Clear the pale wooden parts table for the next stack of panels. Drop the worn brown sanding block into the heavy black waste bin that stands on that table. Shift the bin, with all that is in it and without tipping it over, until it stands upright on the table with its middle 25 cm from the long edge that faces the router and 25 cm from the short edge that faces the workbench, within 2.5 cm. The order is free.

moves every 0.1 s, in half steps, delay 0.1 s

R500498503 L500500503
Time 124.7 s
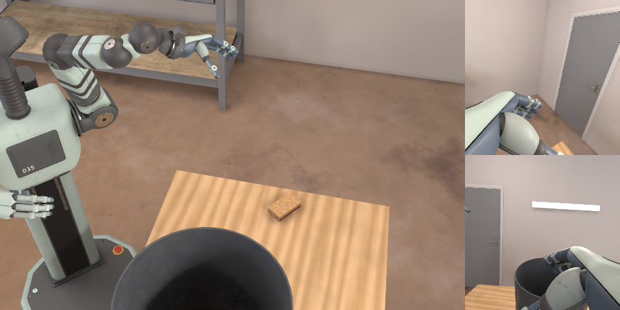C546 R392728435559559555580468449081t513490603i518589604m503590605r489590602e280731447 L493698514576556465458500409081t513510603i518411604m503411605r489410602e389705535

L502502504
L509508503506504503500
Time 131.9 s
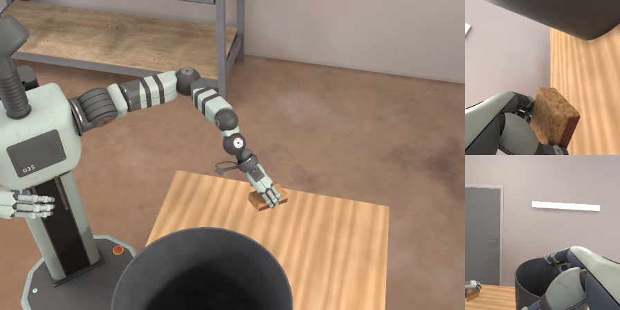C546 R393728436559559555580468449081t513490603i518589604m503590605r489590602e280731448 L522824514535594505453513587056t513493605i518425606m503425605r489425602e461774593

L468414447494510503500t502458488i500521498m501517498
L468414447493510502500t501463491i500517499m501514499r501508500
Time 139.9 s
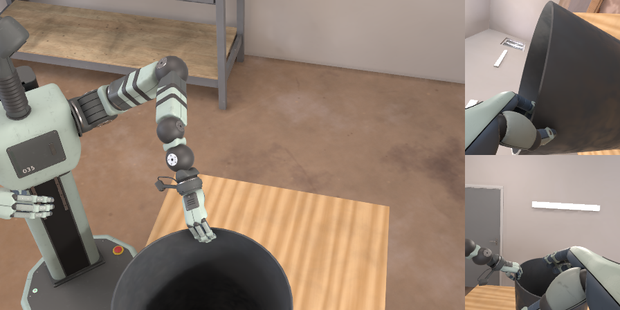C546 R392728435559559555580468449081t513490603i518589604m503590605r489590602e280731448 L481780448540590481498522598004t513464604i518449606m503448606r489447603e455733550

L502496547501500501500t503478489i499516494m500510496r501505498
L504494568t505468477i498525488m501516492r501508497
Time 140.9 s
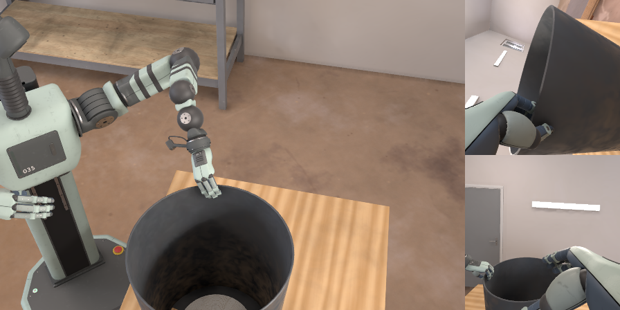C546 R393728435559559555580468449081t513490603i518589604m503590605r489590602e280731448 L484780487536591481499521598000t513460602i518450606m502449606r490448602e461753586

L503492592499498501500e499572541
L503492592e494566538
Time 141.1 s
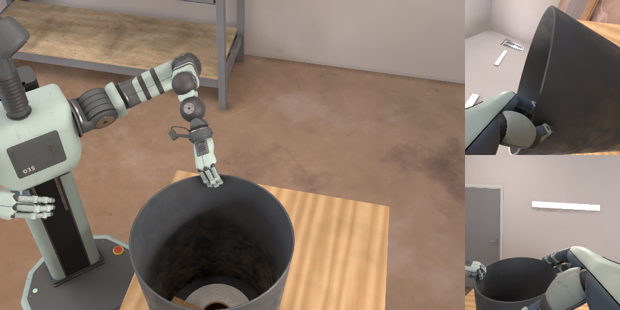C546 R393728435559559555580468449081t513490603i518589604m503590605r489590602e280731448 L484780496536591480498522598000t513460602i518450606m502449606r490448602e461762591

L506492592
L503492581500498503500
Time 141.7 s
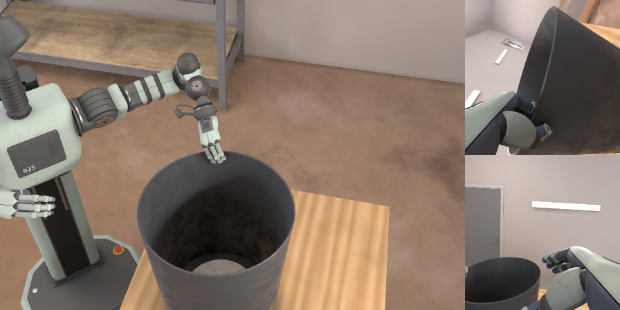C546 R393728435559559555580468449081t513490603i518589604m503590605r489590602e280731448 L486780514534592480498521598000t513461602i518450606m502450606r490449602e458774598

Re503502497 L499492530e486492520
R494496506 L498492534e486496520
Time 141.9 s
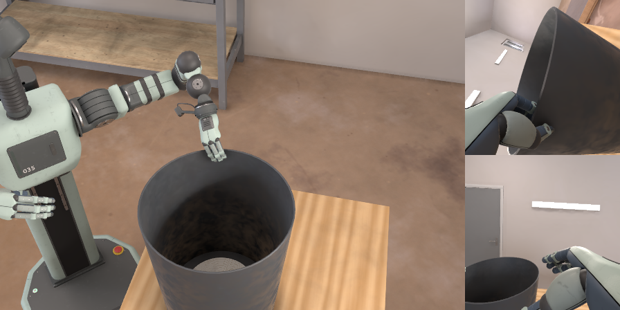C546 R393728435559559555580468449081t513490603i518589604m503590605r489590602e280731448 L486780517534592480498521598000t513461602i518450606m502450606r490448602e457774600

Re504498498 L499492538500498500500e488498519
Re504502498 L501492557499498501500e478500532
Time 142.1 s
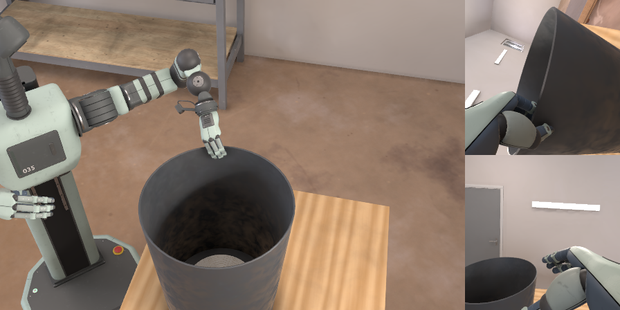C546 R393728435559559555580468449081t513490603i518589604m503590605r489590602e280731448 L486780520534592481498521598000t513461602i518450606m502450606r490449602e455774602

L503492578e466504547
L503492592499498501500e457502553
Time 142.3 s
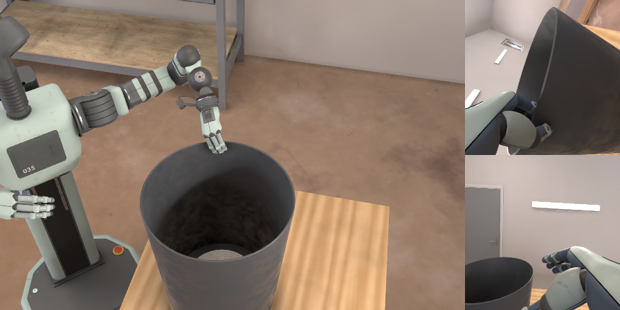C546 R393728435559559555580468449081t513490603i518589604m503590605r489590602e280731447 L487780527533592481498521598000t513461602i518450606m502450606r490448602e451775607

Re503500500 L503492595e454496548
L503492592499498501500e454494548
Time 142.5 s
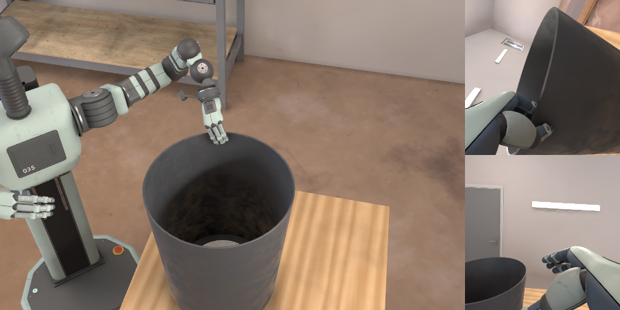C546 R393728436559559555580468449081t513490603i518589604m503590605r489590602e280731448 L487780537533592480498521598000t513461602i518450606m502450606r490449602e446775613

L503492589e449486545
Re504502498 L503492586499500501500e444476541
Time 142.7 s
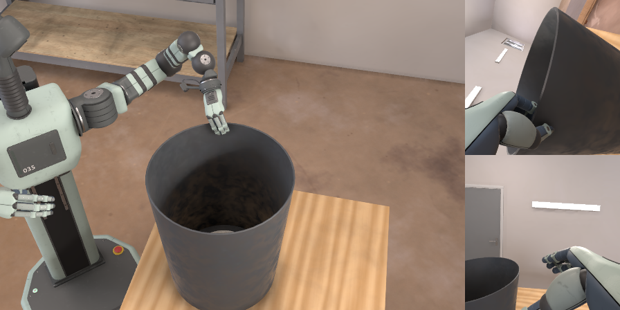C546 R393728436559559555580468449081t513490603i518589604m503590605r489590602e280730447 L488780546532593480498521598000t513461602i518450606m502450606r490449602e440774618

L503492586e441470538
L500492581500498500500t505469478r500505498e444464529
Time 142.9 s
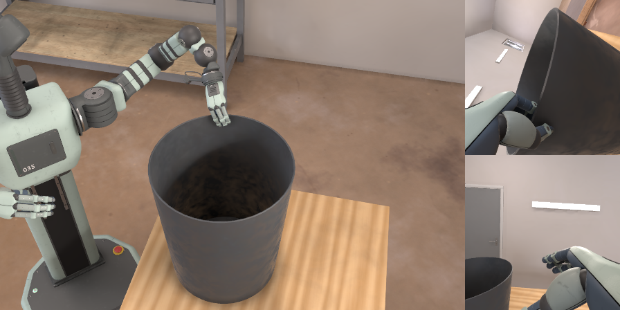C546 R393728435559559555580468449081t513490603i518589604m503590605r489590602e280732448 L489780555532593480498521598000t513461602i518450606m502450606r490449602e433771623

L502492574e445458525
L501492562e454464519
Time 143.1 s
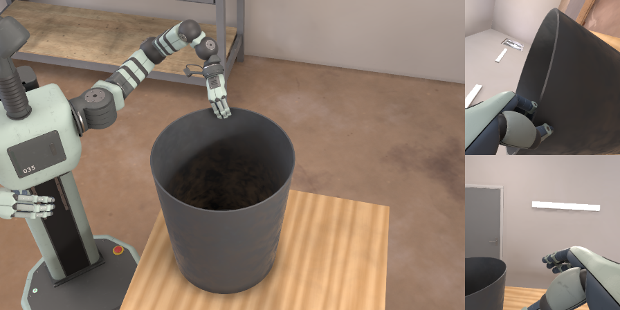C546 R393728436559559555580468449081t513490603i518589604m503590605r489590602e280731448 L489780563532593481498521598000t513461602i518450606m502450606r489449602e427766626

L500492552e463470512
L498492542e472472506
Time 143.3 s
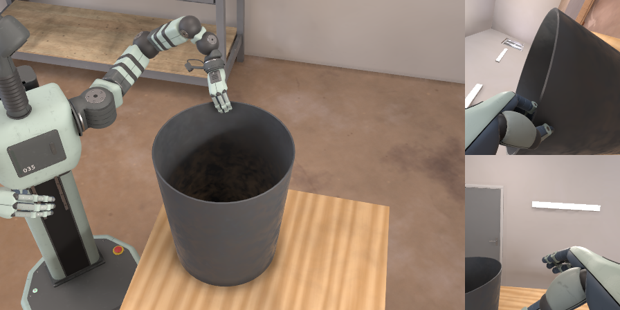C546 R393728436559559555580468449081t513490603i518589604m503590605r489590602e280731448 L490780568532593481498521598000t513461602i518450606m502450606r489449602e423763627

L499492535e473470505
L499492527e480478503
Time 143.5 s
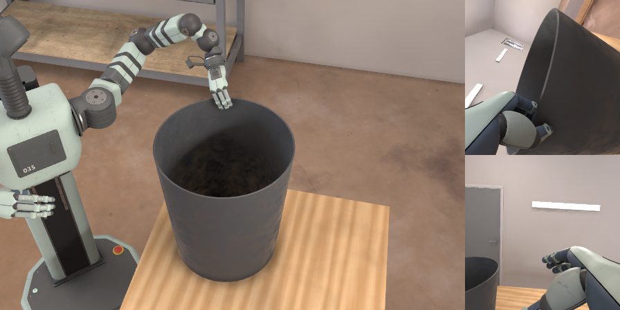C546 R393728436559559555580468449081t513490603i518589604m503590605r489590602e280731448 L490780571532593481498521598000t513461602i518450606m502450606r489449602e420760628

L498492520
hold
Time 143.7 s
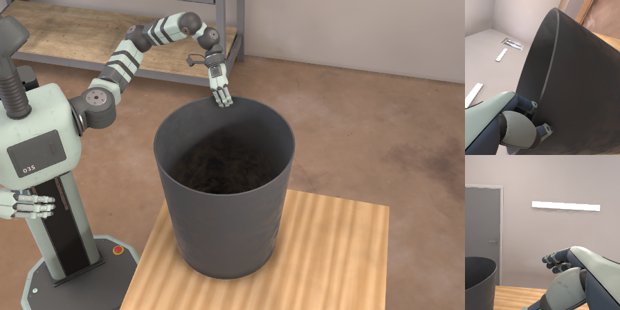C546 R393728436559559555580468449081t513490603i518589604m503590605r489590602e280731448 L490780573532593481498521598000t513461602i518450606m502450606r489449602e419759628

hold
hold
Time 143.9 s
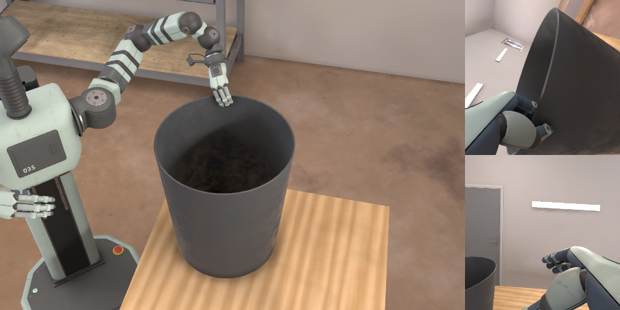C546 R393728436559559555580468449081t513490603i518589604m503590605r489590602e280731448 L490780573532593481498521598000t513461602i518450606m502450606r489449602e419759628

L496492502t503476485i499520490m502512494r500503499
L496492499t501491496i499507497m501504498r500501500
L496492496t501500500i501500500m499500500r500499500
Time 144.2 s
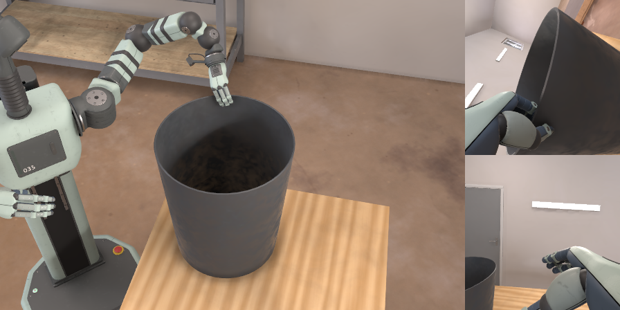C546 R393728436559559555580468449081t513490603i518589604m503590605r489590602e280731448 L490780573532593481498521598000t513462603i516450605m503450606r489449602e419759628

L496490496t500500499i501499500m499499500
R496500499 L493484496t500499499i501498500m500499500r500499500
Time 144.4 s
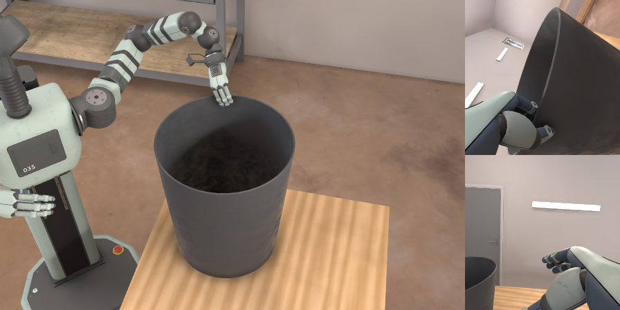C546 R393728436559559555580468449081t513490603i518589604m503590605r489590602e280731447 L490779573533592480497522598003t513465603i518450605m502449606r489448602e419759628

L491476497t500499499m500498500r500498500
L489462497t500500499i500496500m500496500r500496500
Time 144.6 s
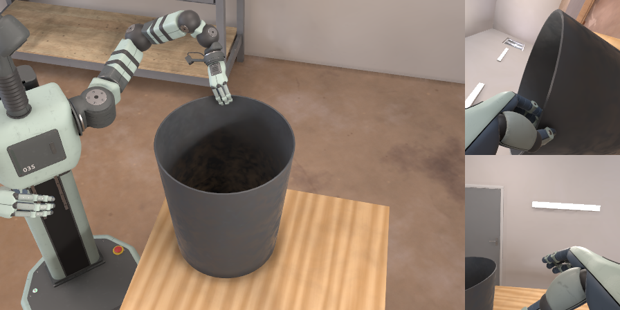C546 R393728436559559555580468449081t513490603i518589604m503590605r489590602e280731447 L490777573533593480497522598005t513466603i518449605m502448606r489447602e419758628

L486444500i500498500m500497500r500497500e484456493
L485430505500496500500t500505500i500495500m500495500r500495500e480444489
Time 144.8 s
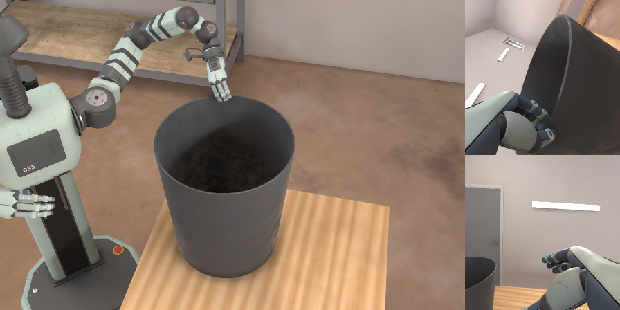C546 R393728436559559555580468449081t513490603i518589604m503590605r489590602e280731447 L488769573532593481497521598008t513467603i518446605m502446606r489444602e418753627

L489424512503490500500i500498500m501499499r500498500
L505426530506480500500t500509501i500496500m501496499r500495500
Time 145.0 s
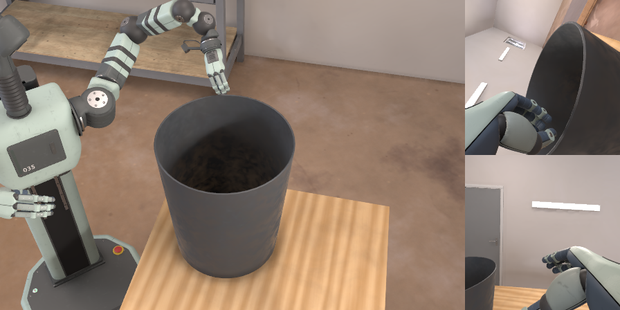C546 R393728436559559555580468449081t513490603i518589604m503590605r489590602e280731447 L488763574533593482494521598013t513470603i518444605m502444605r489442602e416747625

L522434546507470501500t500506501i500498500m501499500r500497500
L534446557508466500500t500508501i500495500m501495500r500495500
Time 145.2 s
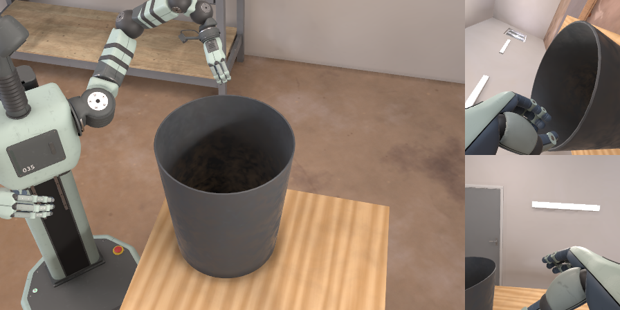C546 R393728436559559555580468449081t513490603i518589604m503590605r489590602e280731447 L490755579534593489483518597019t513474604i518443605m503442605r489440602e414739622

L541460564508466497500t500505501i500498500m500498500r500497500
L547472570508466497500t500506500i500495500m500495500r500495500
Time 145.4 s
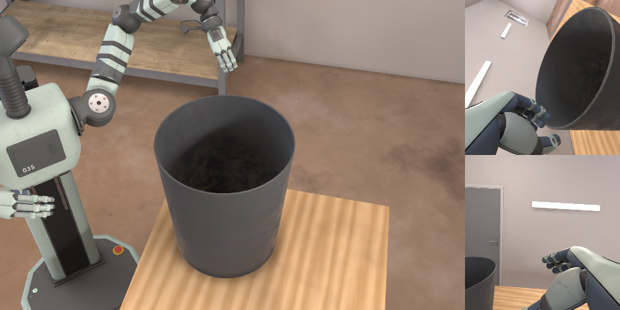C546 R393728436559559555580468449081t513490603i518589604m503590605r489590602e280731447 L495751586536593496471515594026t513478604i518440605m503440605r489437602e414734619

L550482570507466496500t500503500i500498500m500498500r500498500
L551490568508466494500t500505500i500495500m500495500r500496500
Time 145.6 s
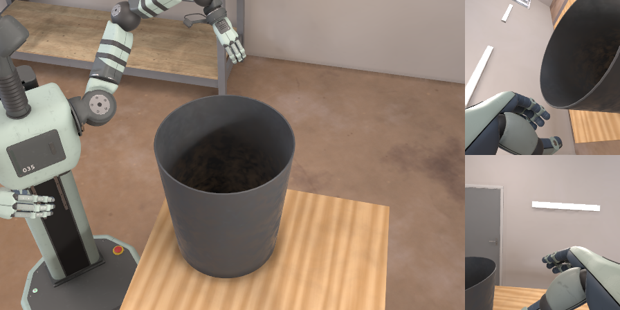C546 R393728436559559555580468449081t513490603i518589604m503590605r489590602e280731447 L501749594537593504459513590030t513481604i518438605m503438605r489435602e415730616

L548496563508470494500t500506500i500495500m500495500r500495500
L534498546506478494500i500496500m500496500
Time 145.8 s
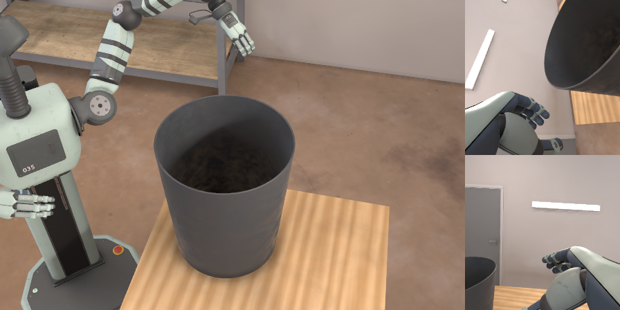C546 R393728436559559555580468449081t513490603i518589604m503590605r489590602e280731447 L507748601537592511448511585036t513484604i518435605m503435605r489433602e417729614

L520498528503486494500i500499500m500499500r500499500
L509498514
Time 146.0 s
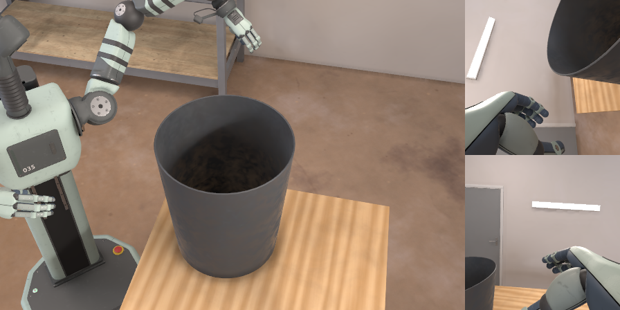C546 R393728436559559555580468449081t513490603i518589604m503590605r489590602e280731447 L509748605538591514444511582040t512486604i518434605m503434605r489431602e418729613

L499498504501498499500r500502500
Lr500503500
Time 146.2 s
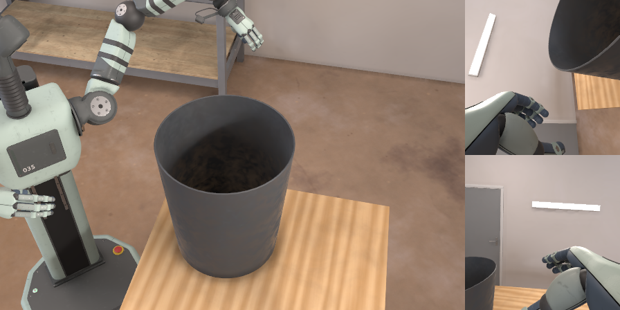C546 R393728436559559555580468449081t513490603i518589604m503590605r489590602e280731447 L510748605539591515443511582040t512487604i518434605m503434605r489432602e418729613

hold
hold
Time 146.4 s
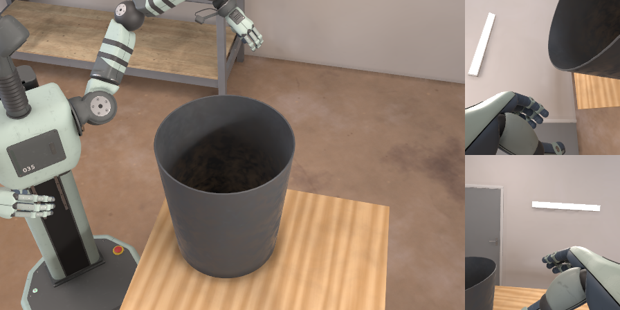C546 R393728436559559555580468449081t513490603i518589604m503590605r489590602e280731447 L510748605539591515443511581040t513487604i518434605m503434605r489434602e418729613

hold
hold
L494498500
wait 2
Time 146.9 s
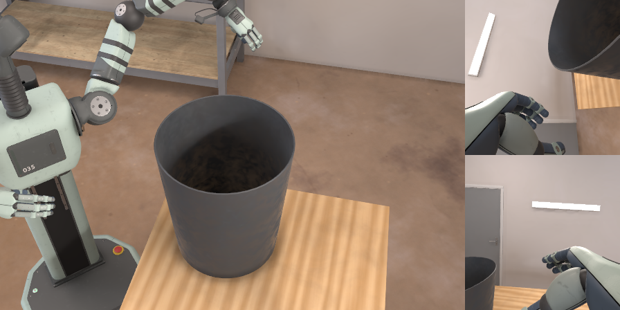C546 R393728436559559555580468449081t513490603i518589604m503590605r489590602e280731447 L509748605539591515443511582040t513487604i518434605m503434605r489434602e417729614

hold
L497498500
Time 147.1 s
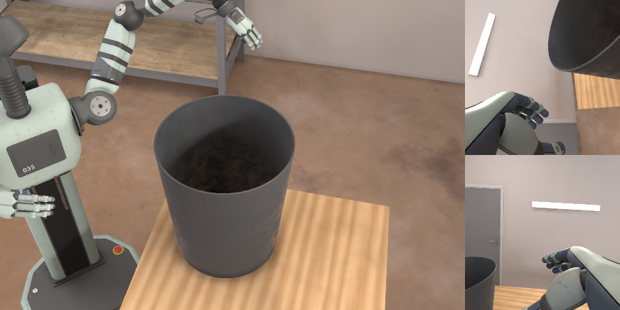C546 R393728436559559555580468449081t513490603i518589604m503590605r489590602e280731447 L509748605539591515443511582040t513487604i518434605m503434605r489434602e417729614

hold
hold
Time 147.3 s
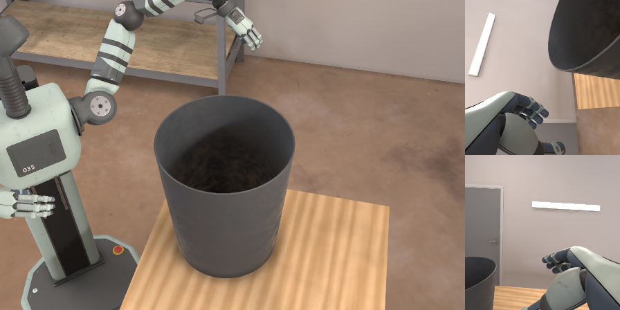C546 R393728436559559555580468449081t513490603i518589604m503590605r489590602e280731447 L509748605539591515443511582040t513487604i518434605m503434605r489434602e417729614

hold
hold
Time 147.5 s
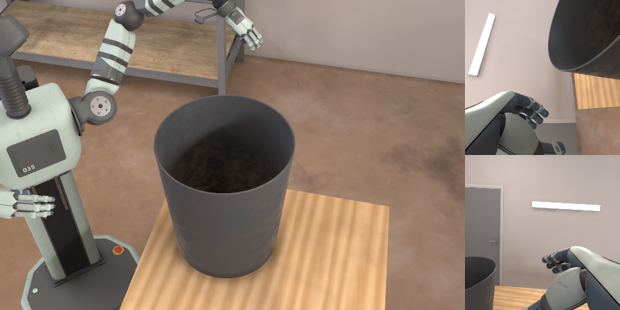C546 R393728436559559555580468449081t513490603i518589604m503590605r489590602e280731447 L510748605539591515443511582040t513487604i518434605m503434605r489434602e417729613

hold
hold
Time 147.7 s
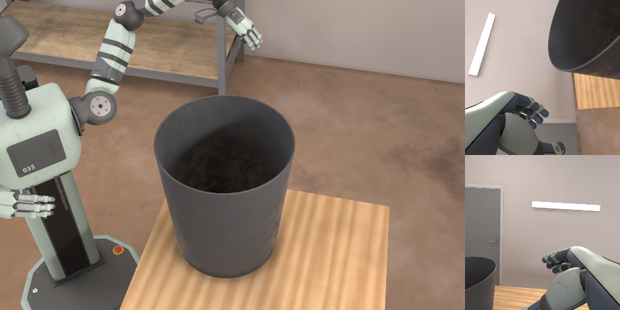C546 R393728436559559555580468449081t513490603i518589604m503590605r489590602e280731447 L510748605539591515443511582040t513487604i518434605m503434605r489434602e417729613

done
